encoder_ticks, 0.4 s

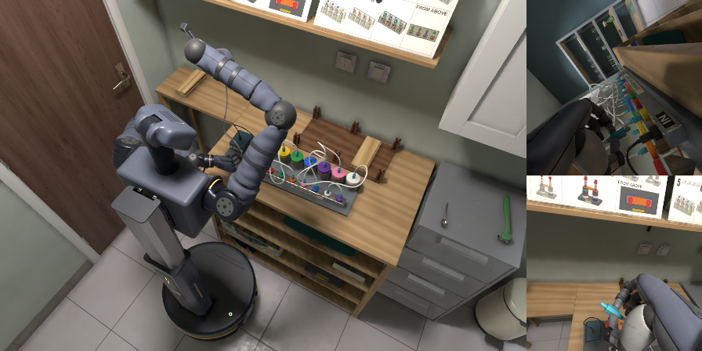R joints 140 16 -79 90 97 -101 112, 428 30 1423, 19 39 -90, 89 -45 0, 1, tips 18 35 106, 19 57 107, 7 45 62, -10 43 56, -22 42 50. L joints 55 41 -101 131 -43 -36 10, 406 -51 979, 92 -37 -15, 37 93 -3, 1, tips 18 -35 105, 18 -57 108, 7 -45 63, -10 -42 56, -22 -42 51. Torso joints 724. Base. Camera -389 -620 2204, 50 30 -81, 48 -88 -3
3646,2229,1151,3074,3154,900,3324,1,18,35,106,19,57,107,7,45,62,-10,43,56,-22,42,50,2669,2511,896,3534,1562,1639,2166,1,18,-35,105,18,-57,108,7,-45,63,-10,-42,56,-22,-42,51,724,0,0,2048

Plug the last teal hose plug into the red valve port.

3646,2227,1151,3073,3154,900,3324,0,20,49,99,23,39,93,7,44,63,-10,44,56,-22,42,50,2668,2512,896,3535,1560,1640,2167,0,20,-51,97,23,-41,98,7,-45,63,-11,-42,56,-21,-41,51,724,0,0,2049
